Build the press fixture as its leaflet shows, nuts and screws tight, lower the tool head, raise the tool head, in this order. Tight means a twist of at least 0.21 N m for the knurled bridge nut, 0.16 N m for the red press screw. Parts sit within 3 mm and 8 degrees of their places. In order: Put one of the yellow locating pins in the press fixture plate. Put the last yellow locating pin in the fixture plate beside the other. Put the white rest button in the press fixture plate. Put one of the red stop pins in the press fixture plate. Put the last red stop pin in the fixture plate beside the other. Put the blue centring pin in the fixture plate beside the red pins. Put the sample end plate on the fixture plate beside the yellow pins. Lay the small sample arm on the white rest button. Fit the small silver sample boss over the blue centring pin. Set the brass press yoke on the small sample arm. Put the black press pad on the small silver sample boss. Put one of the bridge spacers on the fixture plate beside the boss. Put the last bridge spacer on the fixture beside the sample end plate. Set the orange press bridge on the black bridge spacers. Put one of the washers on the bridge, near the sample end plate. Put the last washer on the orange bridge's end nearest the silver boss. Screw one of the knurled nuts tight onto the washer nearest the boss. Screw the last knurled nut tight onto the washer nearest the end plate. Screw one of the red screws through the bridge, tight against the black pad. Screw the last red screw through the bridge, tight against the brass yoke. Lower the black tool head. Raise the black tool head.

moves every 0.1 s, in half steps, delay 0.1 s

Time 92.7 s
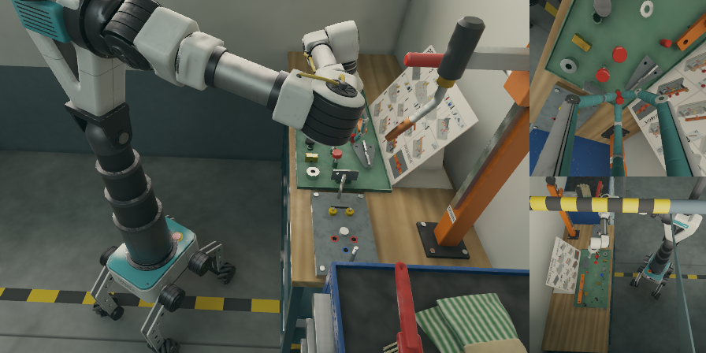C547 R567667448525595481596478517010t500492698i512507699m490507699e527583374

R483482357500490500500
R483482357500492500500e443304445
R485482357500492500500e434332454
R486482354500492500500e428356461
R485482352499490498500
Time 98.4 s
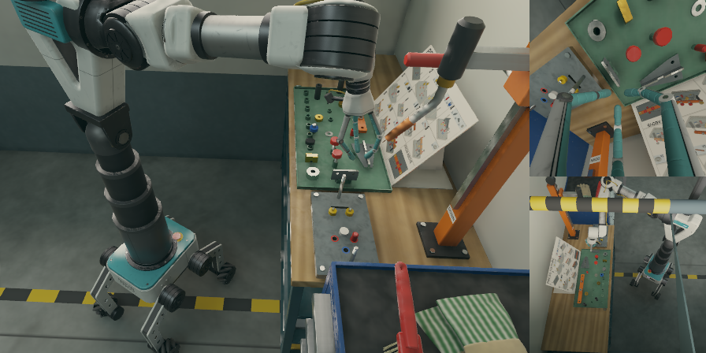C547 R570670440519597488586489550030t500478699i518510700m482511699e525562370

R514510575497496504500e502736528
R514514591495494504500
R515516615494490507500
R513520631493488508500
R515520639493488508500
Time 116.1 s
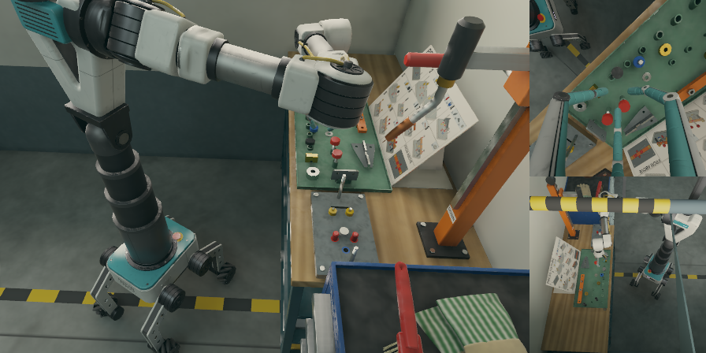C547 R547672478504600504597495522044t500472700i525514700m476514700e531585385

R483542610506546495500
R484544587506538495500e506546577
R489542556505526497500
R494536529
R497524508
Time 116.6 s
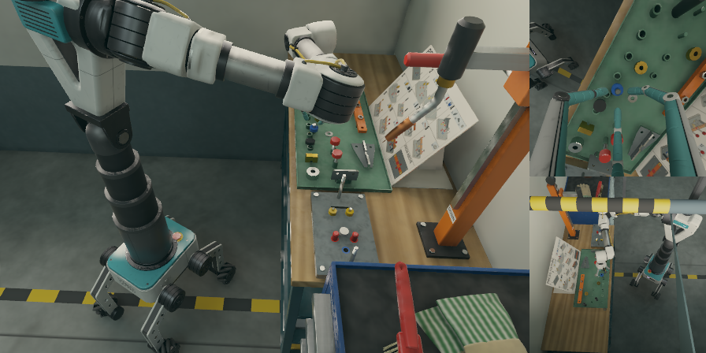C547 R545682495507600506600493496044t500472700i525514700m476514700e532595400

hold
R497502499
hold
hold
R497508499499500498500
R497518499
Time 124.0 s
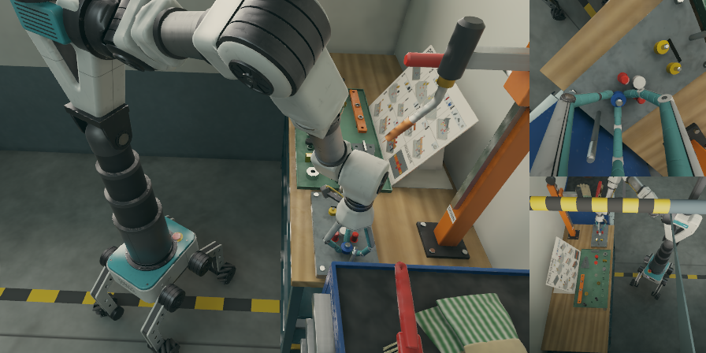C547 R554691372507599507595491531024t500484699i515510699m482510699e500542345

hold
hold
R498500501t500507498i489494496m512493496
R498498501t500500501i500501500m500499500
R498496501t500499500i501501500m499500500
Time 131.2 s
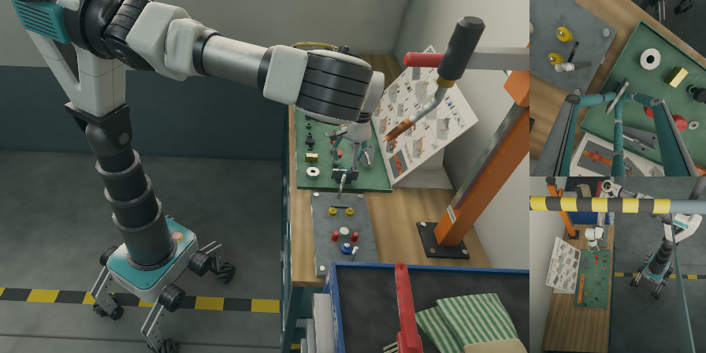C547 R563686437500600500501500600001t500491699i503504699m495504698e523568365

R462424480
R435426465e465430459
R410434450
R395442442498502501500
R391446434
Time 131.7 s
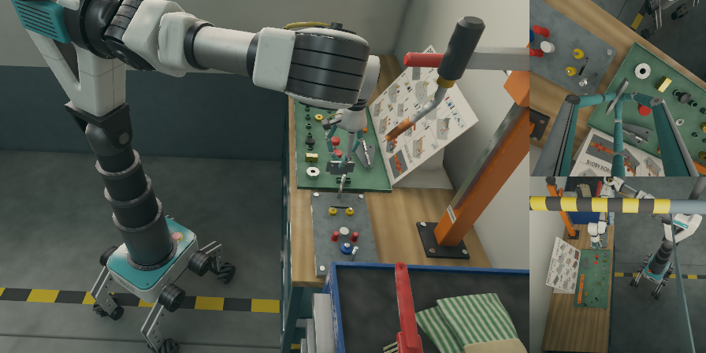C547 R553673431501600500501500600001t500491699i503504699m495504698e515553357

R409448421
R441452408
R501464413
R554480428
R589512449
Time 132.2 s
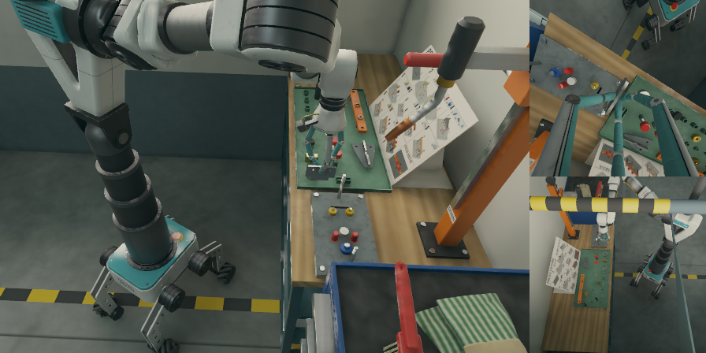C547 R541664414501600500502500600001t500491699i503504699m495504698e502537349

R591544463498500501500
R565568478
R537578489
R514568496
R499550498
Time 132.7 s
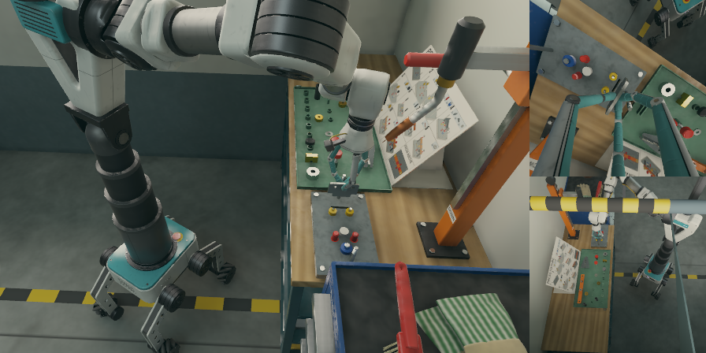C547 R556675408500600499502501600001t500491699i503504699m495504698e510545353

R496528500
R496514500
hold
R498500501
R498498501
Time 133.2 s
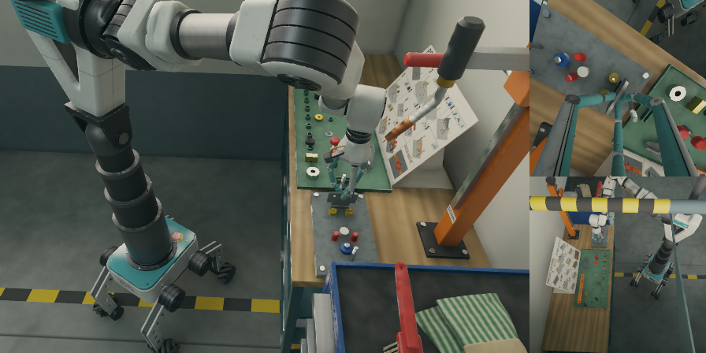C547 R556681408500600499502501600001t500491699i503504699m495504698e511547354

hold
hold
R496504500498500496500i483487491
R496510500496502495500
R496512500
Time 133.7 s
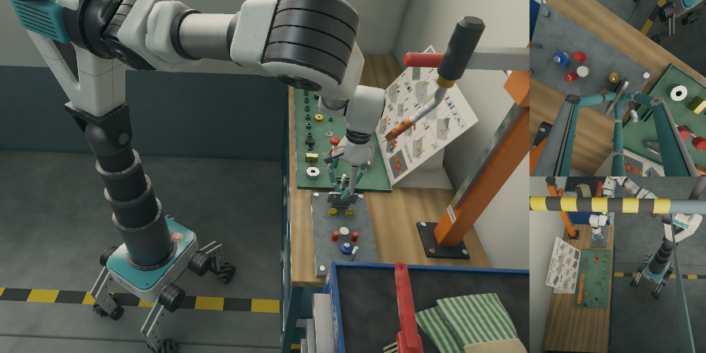C547 R556682408502600498502502600001t500491699i503504699m495504698e512547354

R496510500
R496510500499500498500
R497510499
R497514499
R497518499
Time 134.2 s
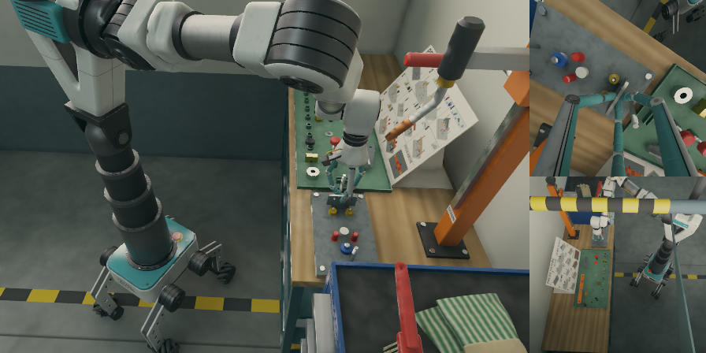C547 R556684408503600497503503600001t500491699i503504699m496504698e513548355

R497518499
Ri482488491
hold
hold
hold
hold
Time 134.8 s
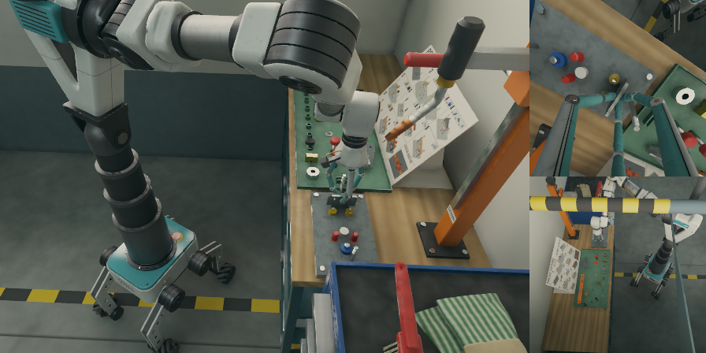C547 R556685408503600497503503600001t500491699i503504699m496504698e513549355

R496502502
R498494501e498508496
R497488499
R497486499
R497486499
hold
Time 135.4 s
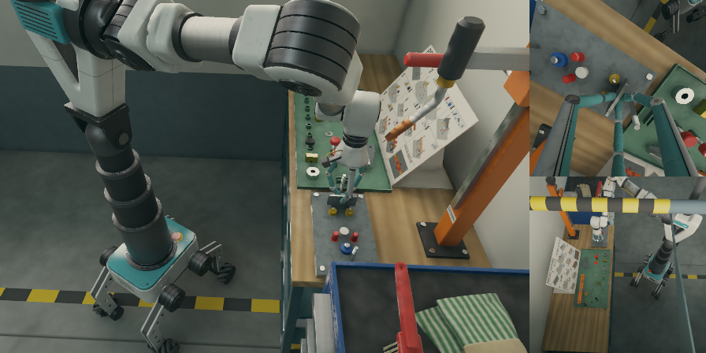C547 R556684408503600497503503600001t500491699i503504699m496504698e512549354

hold
hold
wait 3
R496498502497498499500
R495500503
hold
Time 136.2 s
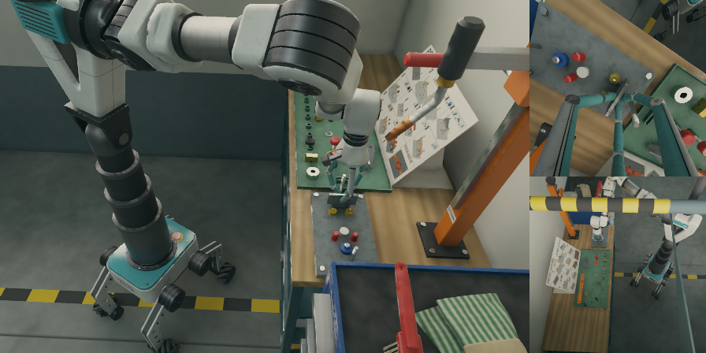C547 R556683408503600496502503600001t500491699i503504699m496504698e512549355

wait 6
R497496499
hold
R497498499
R497502499
R497506499
R497510499
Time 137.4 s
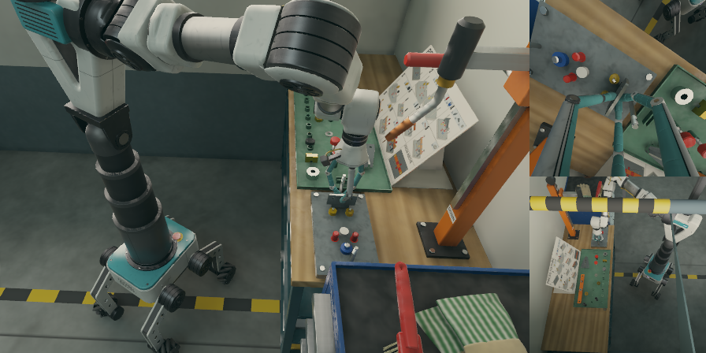C547 R556684408503600496502504600001t500491699i503504699m496504698e513549355

R497512499
R497516499
hold
hold
hold
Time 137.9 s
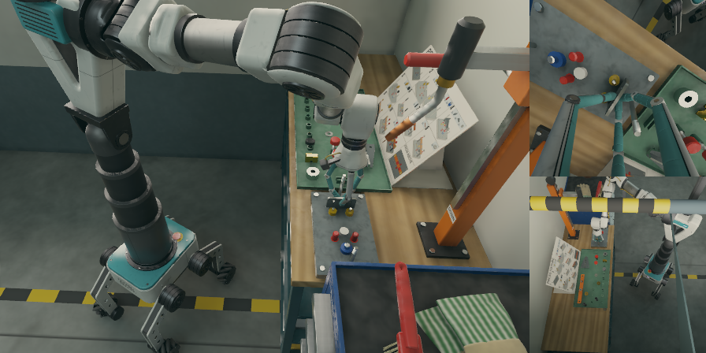C547 R556687408503600496502504600001t500491699i503504699m496504698e514551356

hold
R497498499t500513495i486490493m513491494
Rt500504499i495497498m505497498
R497496499t500499500i501500500m499500500
R497490499t500499500i501500500m499500500
R497476499499500498500t500498500i502500500m499500500
R496456502t500498500i502501500m498501500
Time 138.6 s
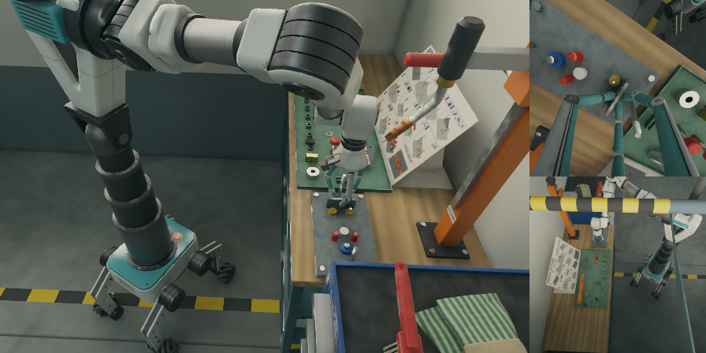C547 R556687407503600496502504600006t500489699i505506699m494506699e513550355

R496426502498500496500t500495500i506503500m495503500
R496400502499500494500t500489500i513506500m489505500
R496378506501504493500t500485500i516507500m485507501
R501370517500512491500t500483500i517508500m483508501
R517396550505538491500t500483500i516508500m483509500e487490491
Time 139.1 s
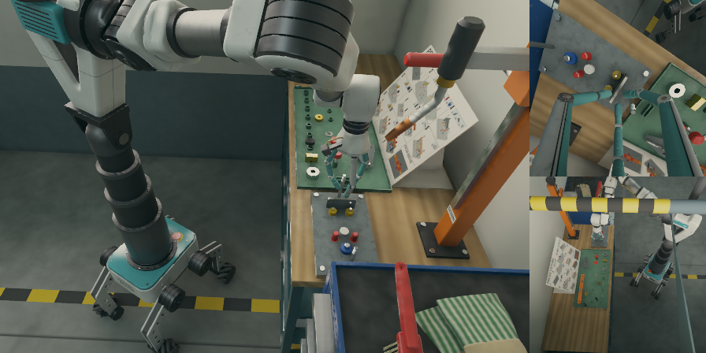C547 R556670408507600496503504600035t500474699i520512699m481512699e506540351

R532438582507562492500t500489500i512506500e525534510
R546490606511582495500t500495500m493504500e562580533
R553526616511590495500
R555548620513594494500
R553556621513594494500
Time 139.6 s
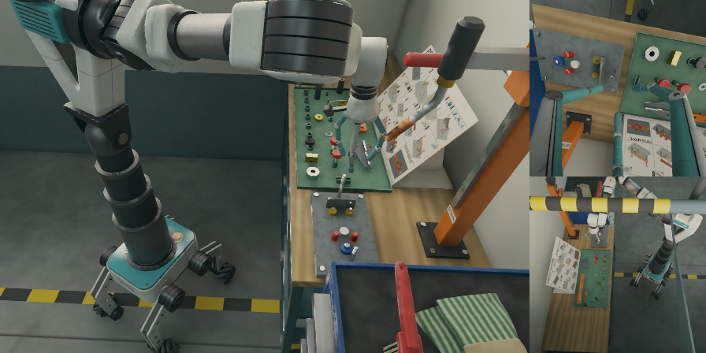C547 R564662426510599497549498587066t500461699i534519699m466520700e516553357

R552556624514594493500
R552556624514594493500
R551556622514596493500
R549558618513594494500
R544558607513584494500
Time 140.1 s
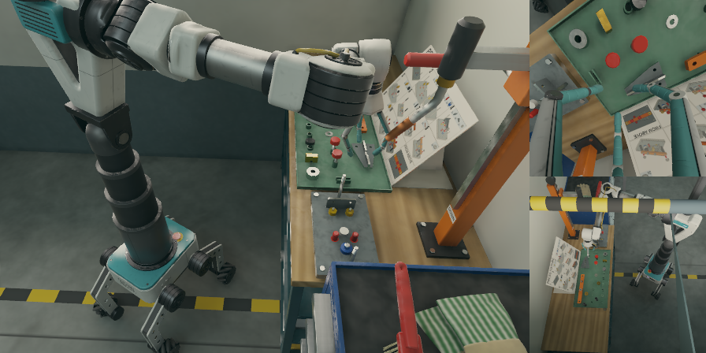C547 R576675451512599499593490536066t500461699i534519699m466520700e527582375

R536556589510570493500
R524548560506546495500
R510542531503526496500
R502526510
hold
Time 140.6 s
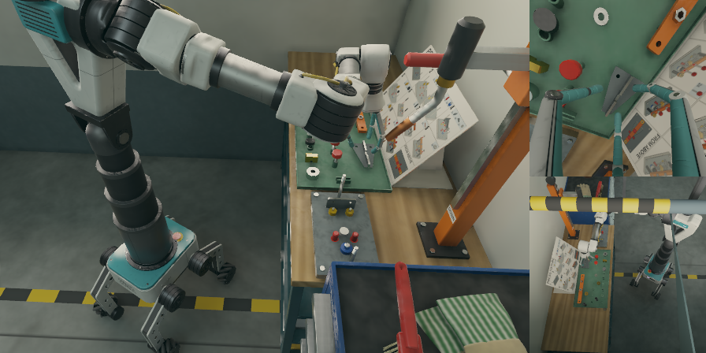C547 R583686466513599499599487497066t500461699i534519699m466520700e529596387

R497502499
hold
hold
hold
Rt500505501m499500500
Rt500503502
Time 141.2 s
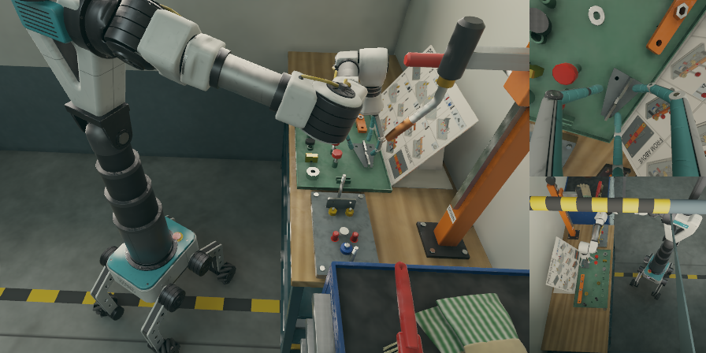C547 R583687466514599499599486497065t500462700i534519699m466520700e529597387

Rt500503502
Rt500504501
Rt500506500
Rt500507500
Rt500507500
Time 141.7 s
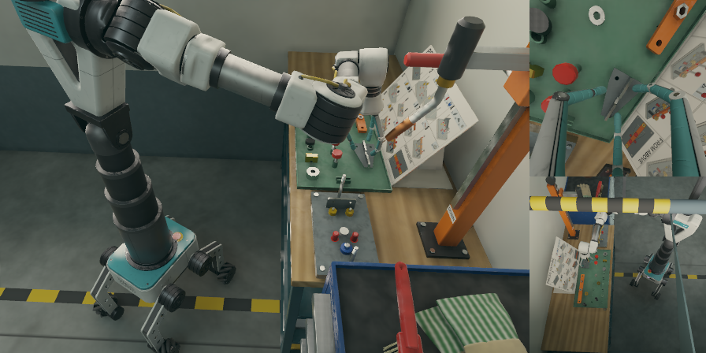C547 R583687466514599499599486497060t500470701i534519699m465520700e529597387

Rt500507500
Rt500507500
Rt500507500
Rt500507499
Rt500508499
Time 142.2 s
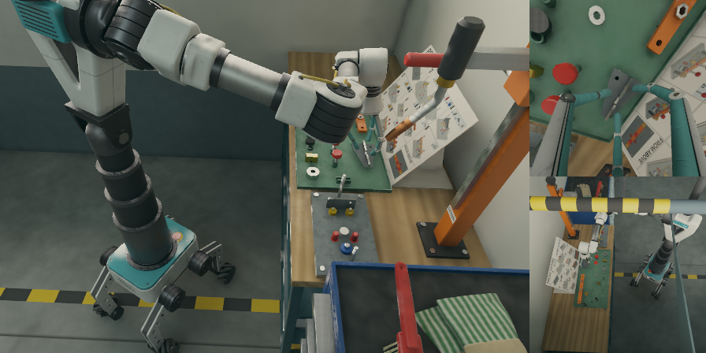C547 R583687466514599499599486497053t500481701i534519699m465520700e529597387

Rt500508499
Rt500507499
R496502502502500499500t500507499
R496514502
R496522502
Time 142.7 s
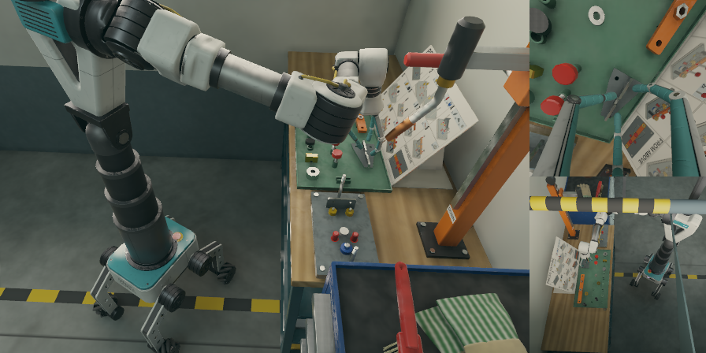C547 R583688466514599499599486497045t500493699i534519699m465520700e529597387

R498526501502500499500
R498518501
R497510499
R497502499
hold
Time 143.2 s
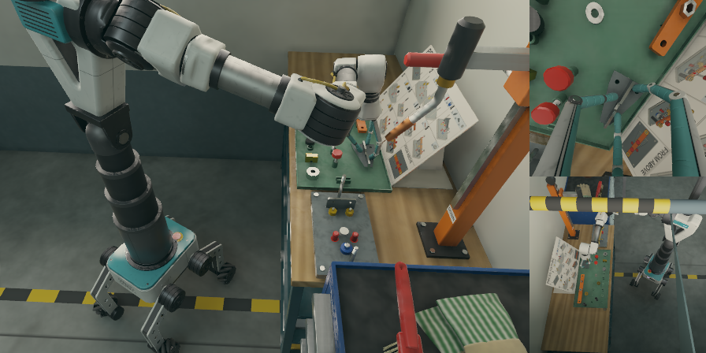C547 R583692467514599500599486497044t500494699i534519699m465520700e529598388

Rt500499501
Rt500498501
Rt500501500i493496500m508496500
Rt500513495
hold
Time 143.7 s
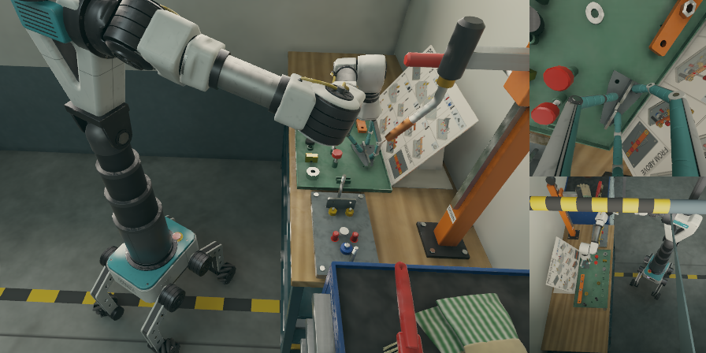C547 R583692467514599500599486497034t500497698i530517700m471517700e529598388

Rt500510496m504497500
Rt500507497i497497500m504496499
Ri496495500m505494499
Ri495493500m505493499
Ri495492499m505492498
Ri495491498m504492498
Rm504491498
